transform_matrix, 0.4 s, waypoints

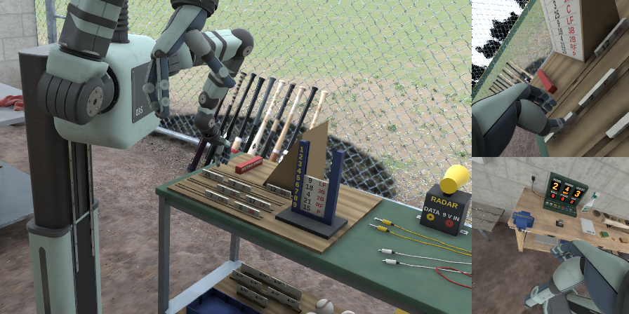R 398 -424 601, 48 -6 -88, -70 -63 -33, 81, tips 13 -10 103, 18 89 104, 3 90 105, -11 90 102. L 173 557 91, 0 -1 -100, -38 -93 1, 25, tips 12 -20 104, 17 -58 105, 3 -58 105, -11 -59 102. Base. Camera 599 -1021 766, -22 90 -37, 96 26 7
right matrix: 0.536 -0.698 0.476 0.398 -0.771 -0.633 -0.060 -0.424 0.343 -0.335 -0.878 0.601; gripper: 0.081; thumb: 0.013 -0.010 0.103; index: 0.018 0.089 0.104; middle: 0.003 0.090 0.105; ring: -0.011 0.090 0.102
left matrix: 0.926 -0.378 -0.004 0.173 -0.378 -0.926 -0.014 0.557 0.001 0.014 -1.000 0.091; gripper: 0.025; thumb: 0.012 -0.020 0.104; index: 0.017 -0.058 0.105; middle: 0.003 -0.058 0.105; ring: -0.011 -0.059 0.102
base: 0.000 0.000 0.000

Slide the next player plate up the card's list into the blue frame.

right matrix: 0.535 -0.697 0.477 0.398 -0.772 -0.633 -0.060 -0.424 0.344 -0.336 -0.877 0.601
left matrix: 0.927 -0.376 -0.001 0.139 -0.376 -0.927 -0.003 0.578 0.001 0.003 -1.000 0.060; gripper: 0.026; thumb: 0.012 -0.020 0.105
